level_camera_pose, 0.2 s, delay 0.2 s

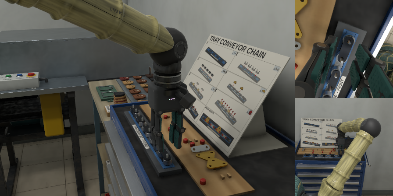R 44 361 668, 0 100 0, -94 0 -33, 34. Camera 1400, 0 35 94, 100 1 0
R511590417500600500406500467034

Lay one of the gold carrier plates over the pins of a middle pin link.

R522590416500600500436500423048
